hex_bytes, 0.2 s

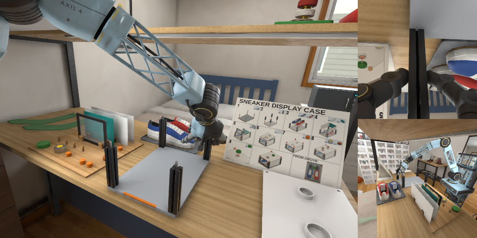R 143 317 694, 22 74 64, -93 -5 38, 19, tips 0 -23 175, 30 104 173, 0 19 177, -30 95 176. Base. Camera 421, 2 31 95, 100 -6 0

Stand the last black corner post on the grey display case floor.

80C803811800800800F8D80078D84F8008008008008A5873800800800800800800
